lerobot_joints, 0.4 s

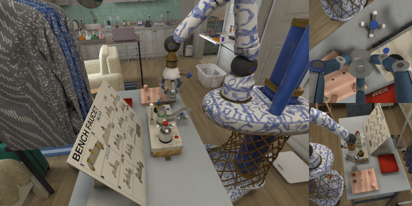R joints -25 12 -26 126 8 43 -41, 404 11 118, 0 1 -100, 82 57 0, 44, tips 0 -30 146, 26 15 147, -26 15 146. Torso joints 519. Base. Camera 446 729 536, 6 -83 -56, -100 -4 -4
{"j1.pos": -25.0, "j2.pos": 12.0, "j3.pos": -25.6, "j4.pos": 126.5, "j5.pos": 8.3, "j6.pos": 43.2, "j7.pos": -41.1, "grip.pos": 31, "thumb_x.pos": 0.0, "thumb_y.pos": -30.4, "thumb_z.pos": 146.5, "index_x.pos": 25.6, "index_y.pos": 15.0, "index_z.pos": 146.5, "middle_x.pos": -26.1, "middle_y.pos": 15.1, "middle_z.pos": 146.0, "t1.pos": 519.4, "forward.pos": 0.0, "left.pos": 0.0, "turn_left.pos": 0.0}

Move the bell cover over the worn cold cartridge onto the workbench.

{"j1.pos": -21.4, "j2.pos": 20.8, "j3.pos": -25.3, "j4.pos": 133.2, "j5.pos": 18.2, "j6.pos": 29.4, "j7.pos": -47.2, "grip.pos": 21, "thumb_x.pos": 0.0, "thumb_y.pos": -21.6, "thumb_z.pos": 143.6, "index_x.pos": 15.4, "index_y.pos": 7.3, "index_z.pos": 142.5, "middle_x.pos": -17.1, "middle_y.pos": 9.7, "middle_z.pos": 142.6, "t1.pos": 518.9, "forward.pos": 0.2, "left.pos": -0.1, "turn_left.pos": 0.0}
